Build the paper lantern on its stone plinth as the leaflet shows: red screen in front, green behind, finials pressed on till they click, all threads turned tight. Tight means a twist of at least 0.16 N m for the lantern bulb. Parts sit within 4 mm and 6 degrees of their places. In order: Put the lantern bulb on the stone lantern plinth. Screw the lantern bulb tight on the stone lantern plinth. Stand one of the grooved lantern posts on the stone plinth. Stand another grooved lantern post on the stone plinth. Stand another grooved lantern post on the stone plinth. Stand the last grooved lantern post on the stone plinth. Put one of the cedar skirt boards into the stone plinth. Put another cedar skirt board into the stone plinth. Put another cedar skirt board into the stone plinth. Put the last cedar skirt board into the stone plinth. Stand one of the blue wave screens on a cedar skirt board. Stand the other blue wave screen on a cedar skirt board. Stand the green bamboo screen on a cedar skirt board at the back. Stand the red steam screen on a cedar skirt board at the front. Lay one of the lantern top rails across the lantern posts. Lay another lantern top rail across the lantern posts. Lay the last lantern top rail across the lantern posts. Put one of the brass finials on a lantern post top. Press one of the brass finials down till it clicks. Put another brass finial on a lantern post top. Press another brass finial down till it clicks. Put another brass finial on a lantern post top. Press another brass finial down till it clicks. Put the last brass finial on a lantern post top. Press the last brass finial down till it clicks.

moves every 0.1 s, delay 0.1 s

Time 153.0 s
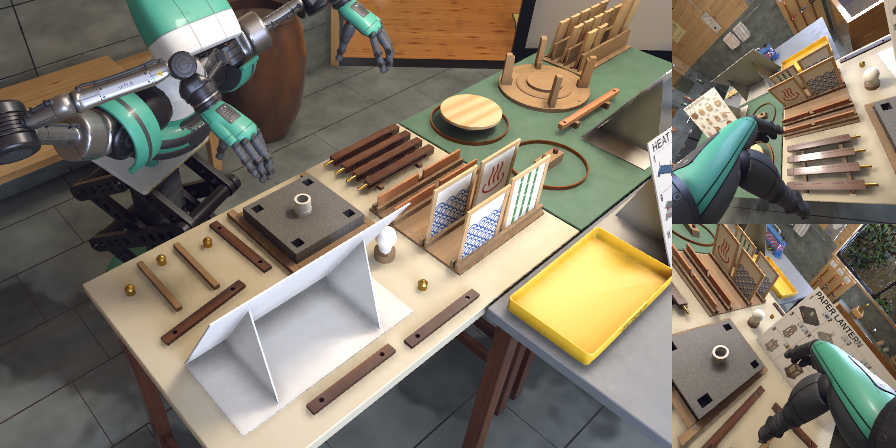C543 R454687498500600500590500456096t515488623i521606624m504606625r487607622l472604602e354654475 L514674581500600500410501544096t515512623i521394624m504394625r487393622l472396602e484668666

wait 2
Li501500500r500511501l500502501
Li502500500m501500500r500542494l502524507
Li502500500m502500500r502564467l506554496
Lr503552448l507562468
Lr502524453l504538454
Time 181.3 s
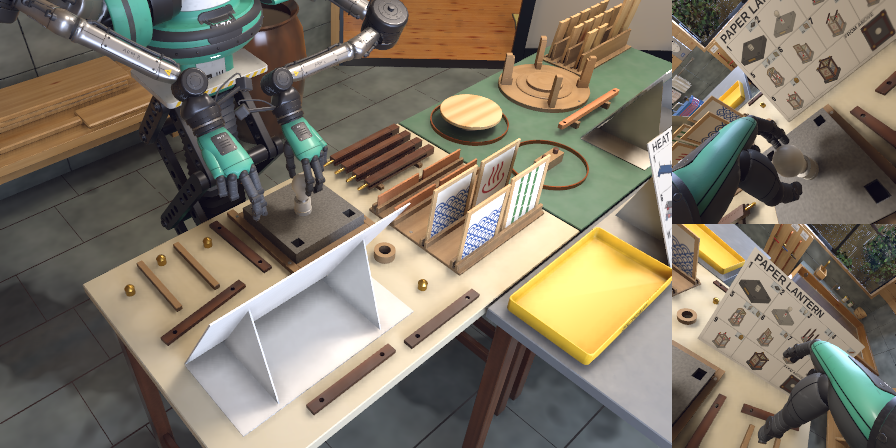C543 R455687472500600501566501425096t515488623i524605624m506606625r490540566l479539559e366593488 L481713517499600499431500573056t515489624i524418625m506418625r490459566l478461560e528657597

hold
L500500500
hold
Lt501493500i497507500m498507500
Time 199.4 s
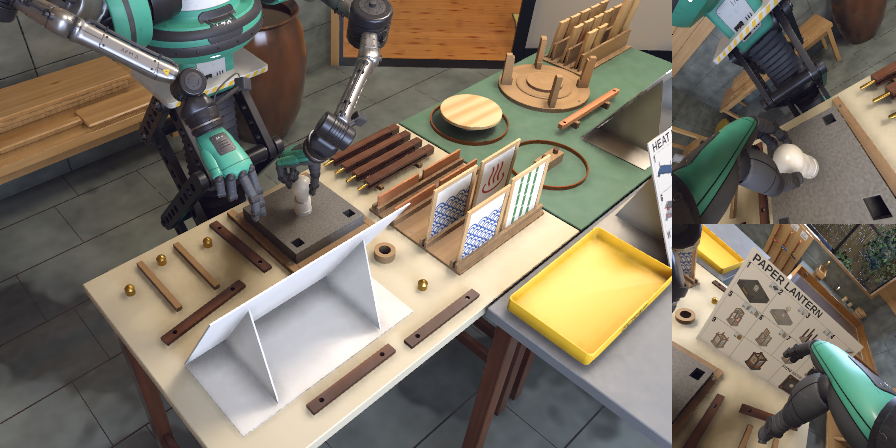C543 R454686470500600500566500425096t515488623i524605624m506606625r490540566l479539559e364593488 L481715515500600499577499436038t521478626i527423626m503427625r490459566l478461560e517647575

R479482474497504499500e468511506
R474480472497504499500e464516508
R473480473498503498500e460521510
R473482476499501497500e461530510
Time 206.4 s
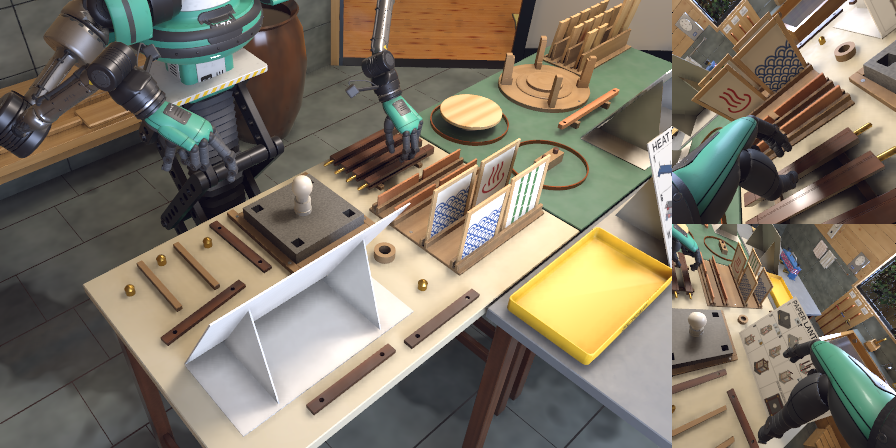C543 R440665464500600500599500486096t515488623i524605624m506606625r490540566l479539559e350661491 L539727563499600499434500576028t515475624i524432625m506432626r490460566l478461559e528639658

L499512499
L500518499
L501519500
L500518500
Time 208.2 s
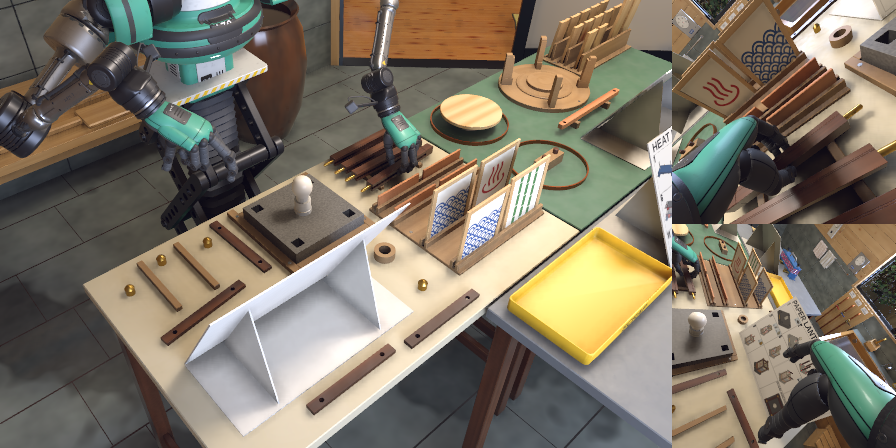C543 R440665464500600500599500486096t515488623i524605624m506606625r490540566l479539559e350661491 L538737563499600499435500576017t516467624i522435624m503437624r490460566l478461559e530643654

hold
hold
R506499507t500505501i500491501m500494500 L500491500
R513497516500501500500t500511501i500486501m500489500 L499482500
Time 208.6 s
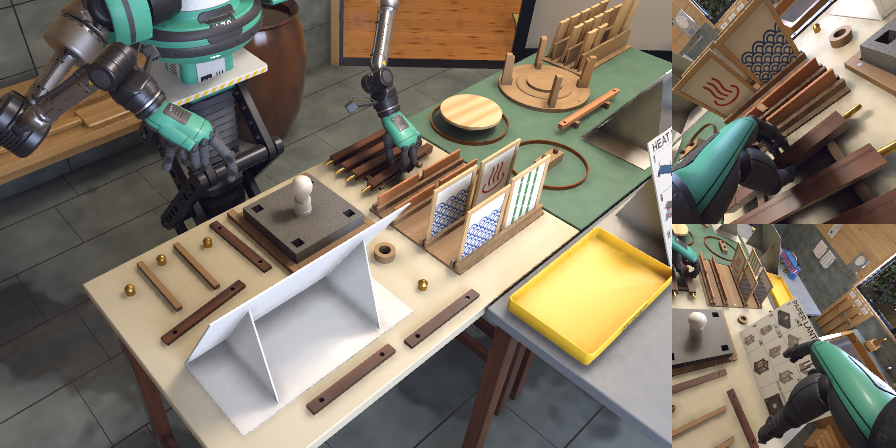C543 R440665464500600500599500486096t515488623i524605624m506606625r490540566l479539559e350661491 L538737563499600499435500576016t515467624i522435624m503437624r490460566l478461559e530643654

R523495528t500511501i500486500m500488500 L499478499499501502500
R530494538500500500500t500513500i500489500m500488500 L497479498498502505500
R537493546500499500500t500512500i500488500m500488500 L494477493497504510500
R541492550500498499500t500513500i500487500m500488500 L490474489495506515500
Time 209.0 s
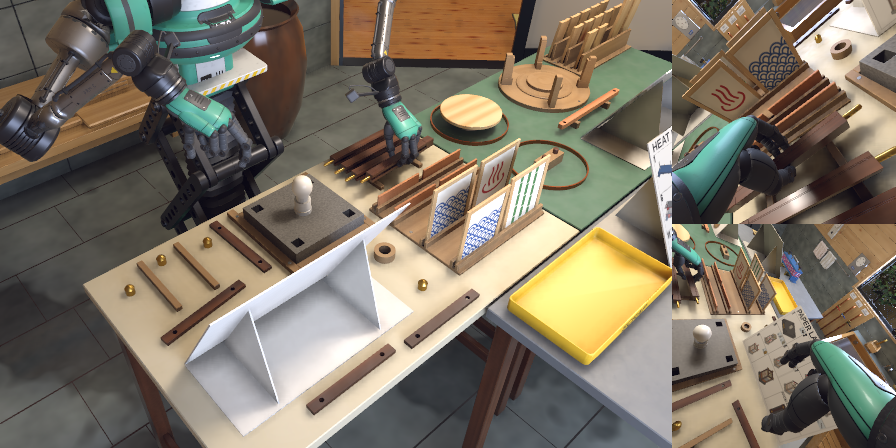C543 R448663475500600500599500485076t515500624i524589625m506593625r490540566l479539559e357662489 L538729563496600498436499576016t515467624i522435624m503437624r490460566l478461559e529639657

R543491551500498499500t500513500i500488500m500488500 L488470486493507519500
R542491550500498500500t500511500i500495500m500488500 L487470486492507521500
R542491550500497500500t500508500i500496500m500495500 L488472486492507522500
R543491550501497499500t500502500m500495500 L490475488492507521500
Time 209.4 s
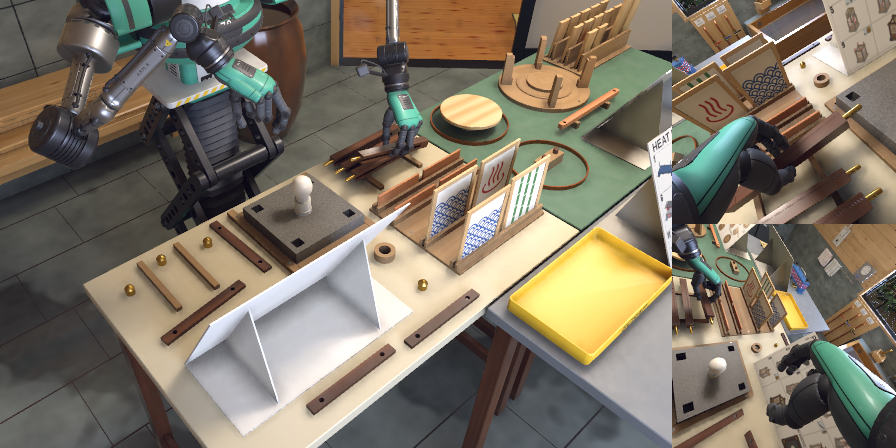C543 R466660496500600500599500487046t515516624i524575625m506578625r490540566l479539559e377663485 L532718557471595491445491583016t515467624i522435624m503437624r490460566l478461559e528636660

R544492550501496499500t500498500i500499500m500499500 L491478489491508521500
R543493550500496500500t501509498i500495499m500494498r500501499 L492479490491508522500
R543494550500496500500t500502500i500499500m500499500r500501500 L492480491490509525500
R543494550500496499500t500508499i500496499m500496499r500500499 L491482491489510527500
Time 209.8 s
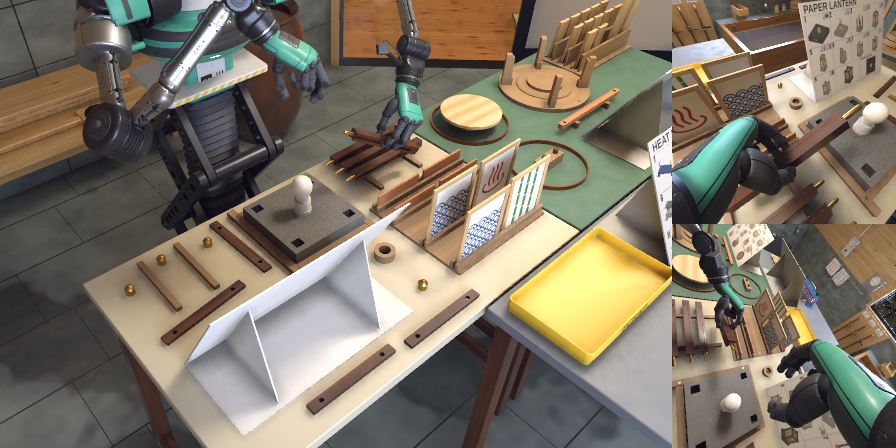C543 R484656517499600500600501493039t515519624i524573625m506573625r490540566l479539559e402661486 L527708552443581485458486590016t515467624i522435624m503436624r490460566l478461559e529635659

R544495550500495499500t499497501i500502501m500502501r500500501e547482517 L492484493489510529500
R543497549500495499500e539467511 L493486495488510530500
R538497545e532460508 L494488498488510529500
R533497540501498499500i500501500e529470513 L493491499489510527500e501531479
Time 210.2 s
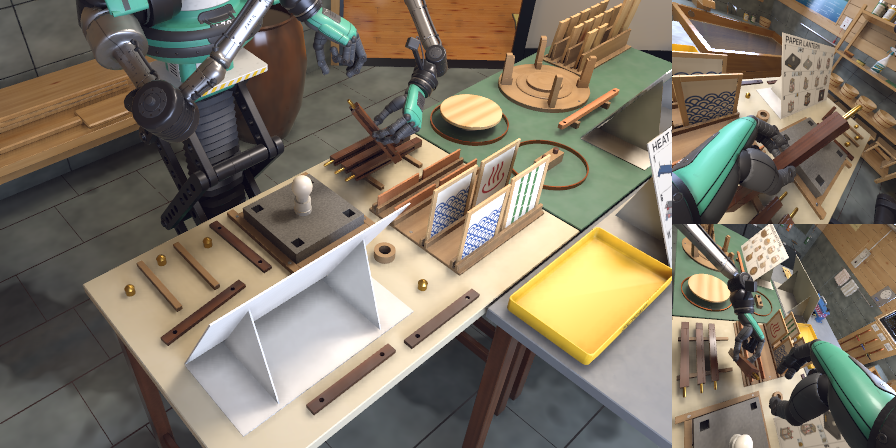C543 R502655538499600499600501499036t515522624i524572626m506573625r490540566l479539559e423652493 L522700550414549486477488597016t515467624i522435624m503436624r490460566l478461559e531641651

R525497531501498499500e524484516 L491493502490509526500e494541485
R518497522 L490495506491508525500e488545489
R510497512 L491494508493506519500e488534494
L492494507495505513500e491521498
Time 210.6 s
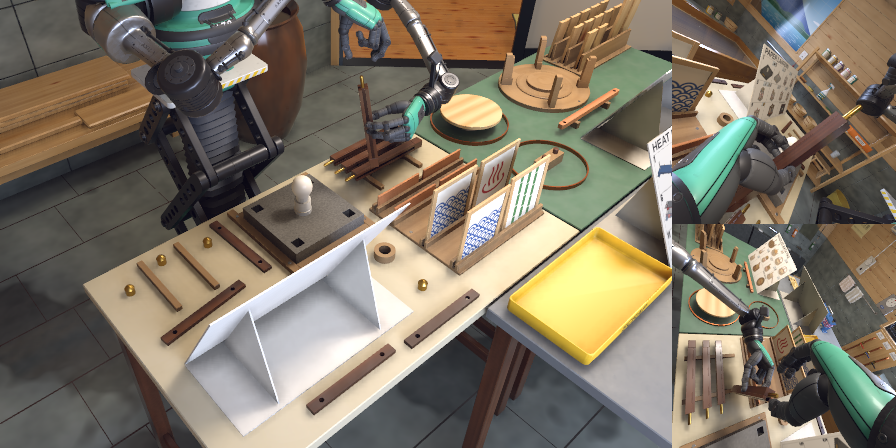C543 R514654552499600499600501502038t515520625i524573626m506573625r490540567l479539559e434642499 L519695551401511494494497600016t515467624i522435624m503436624r490460566l478461559e530656644

R500499500 L495495504e495510500
L497498501499501502500
hold
hold
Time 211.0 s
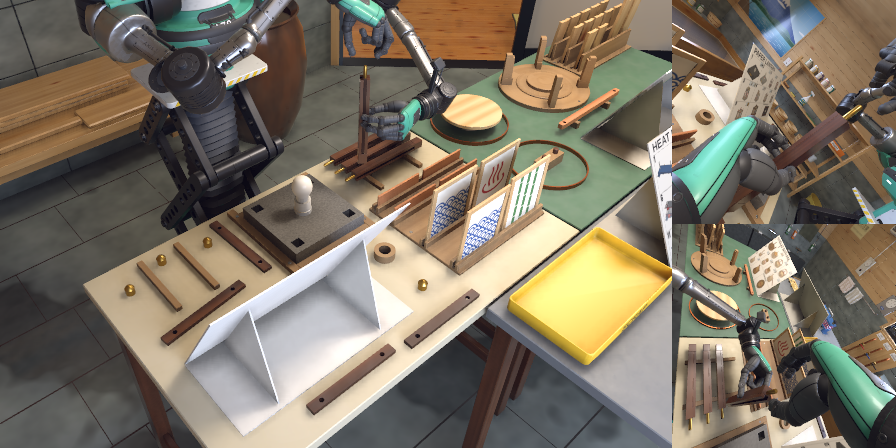C543 R515653554500600500600500502038t515520625i524573626m506573625r490540567l479539559e435642500 L517693553400500498498502600016t515467624i522435624m503436624r490460566l478461559e527662644

R499506497502500500500
R499513495503500500500
R499520493504500500500
R500524494504499499500
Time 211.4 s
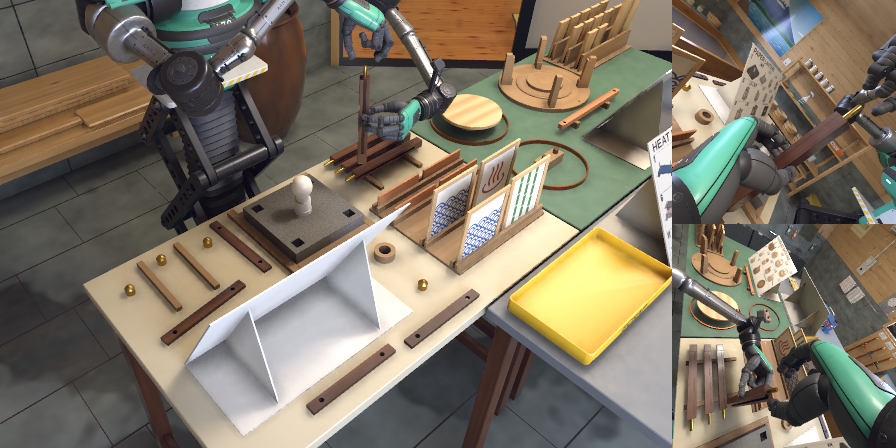C543 R515656553500600502600500502038t515520625i524573626m506573625r490540567l479539559e433644499 L517693553400499498498502600016t515467624i522435624m503436624r490460566l478461559e527662644

R500526497
R500525500
R500521502
R500517501
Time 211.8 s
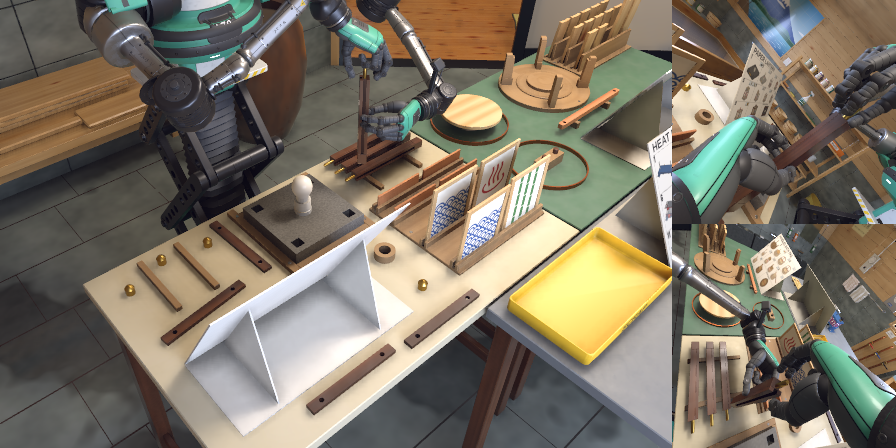C543 R515666551500600506600499503038t515520625i524573626m506573625r490540567l479539559e429651498 L517693553400500498498502600016t515467624i522435624m503436624r490460566l478461559e527662644

R500510500
hold
hold
hold
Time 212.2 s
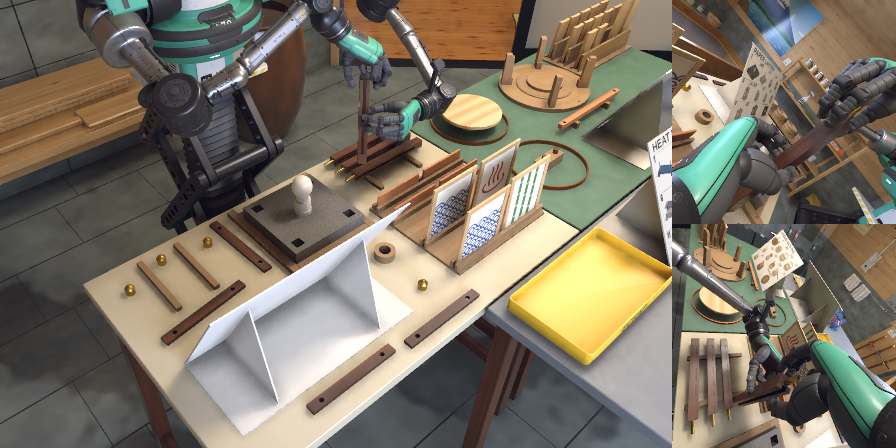C543 R515671552501600506600499503038t515520625i524573626m506573625r490540567l479539559e428654498 L517693553400500498498502600016t515467624i522435624m503436624r490460566l478461559e527662644

hold
hold
R499499500
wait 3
Rt501508501i498497501m498496501
Rt502515498i499493499m498493498
Rt502516498i499492499m498493498
Rt502516496i500492498m500493497
